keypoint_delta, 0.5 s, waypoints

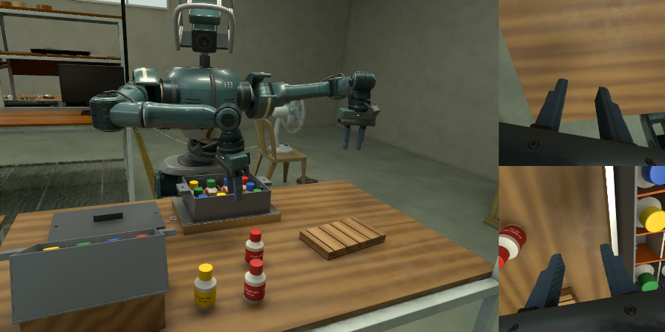R -19 354 821, 11 99 5, -41 0 91, 42. L 358 267 1066, 0 100 1, -100 0 -3, 33. Base. Camera 492, 2 32 95, 100 -6 0

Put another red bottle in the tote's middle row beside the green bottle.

R541507389498496478545497497 L500500500500500500500500500 B500500500
